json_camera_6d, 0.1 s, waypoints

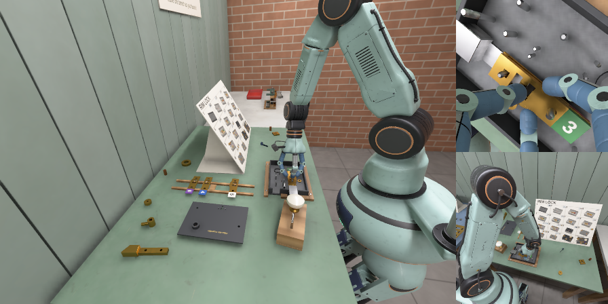R 259 91 825, 0 99 16, 12 -16 98, 22, tips 0 -15 144, 21 8 146, -20 7 145. Base. Camera 524, -6 -87 -49
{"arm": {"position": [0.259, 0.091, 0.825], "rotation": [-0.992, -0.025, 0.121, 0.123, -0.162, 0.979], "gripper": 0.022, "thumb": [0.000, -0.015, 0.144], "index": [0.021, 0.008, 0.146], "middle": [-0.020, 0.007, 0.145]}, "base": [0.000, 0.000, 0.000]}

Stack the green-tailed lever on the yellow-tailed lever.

{"arm": {"position": [0.259, 0.090, 0.825], "rotation": [-0.992, -0.028, 0.124, 0.127, -0.175, 0.976], "gripper": 0.008, "thumb": [0.000, -0.018, 0.145], "index": [0.014, 0.008, 0.144], "middle": [-0.014, 0.007, 0.143]}, "base": [0.000, 0.000, 0.000]}
